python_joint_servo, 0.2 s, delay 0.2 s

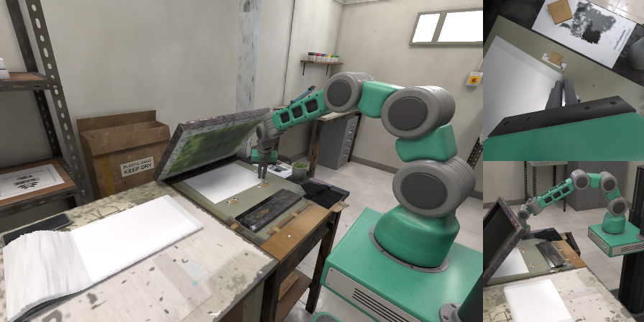R joints 11 27 43 57 15 36 28, 652 -196 816, 22 -26 -94, -76 -64 0, 9. Torso joints 504. Camera 71 598 1313, 61 -68 -40, -73 -68 5
arm.servo_j([0.196, 0.476, 0.744, 0.989, 0.269, 0.635, 0.481])
arm.gripper.move(0.009)
torso.move(0.504)

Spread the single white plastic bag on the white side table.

arm.servo_j([0.197, 0.461, 0.787, 0.954, 0.270, 0.642, 0.476])
arm.gripper.move(0.000)
